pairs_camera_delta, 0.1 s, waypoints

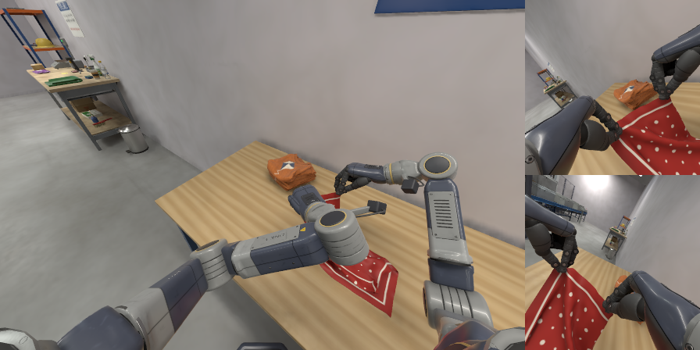R 256 52 577, -37 66 65, -68 -67 30, 0, tips 15 44 125, 24 46 124, 6 53 128, -10 43 55, -22 42 50. L 136 97 523, 13 47 88, 29 83 -48, 0, tips 13 -41 124, 23 -43 123, 9 -53 126, -10 -43 56, -22 -42 51. Base. Head 0 40. Camera 1466, 0 -76 -65

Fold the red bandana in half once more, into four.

R: position x=-12 y=-36 z=-34 rotation rx=+2.9 ry=+3.8 rz=+7.3 thumb thumb_x=+3 thumb_y=+24 thumb_z=-9 index index_x=-4 index_y=-7 index_z=-3 middle middle_x=-1 middle_y=-15 middle_z=-8 ring ring_x=+0 ring_y=+0 ring_z=+0 little little_x=+1 little_y=+0 little_z=+0 | L: position x=-21 y=-47 z=-22 rotation rx=+3.9 ry=+5.4 rz=+6.3 thumb thumb_x=+4 thumb_y=-20 thumb_z=-8 index index_x=-3 index_y=+5 index_z=-3 middle middle_x=-3 middle_y=+12 middle_z=-6 ring ring_x=+0 ring_y=+0 ring_z=+0 little little_x=+0 little_y=+0 little_z=-1 | base forward=+0 left=+0 turn_left=+0.0 | head pan=+0.0 tilt=+0.4
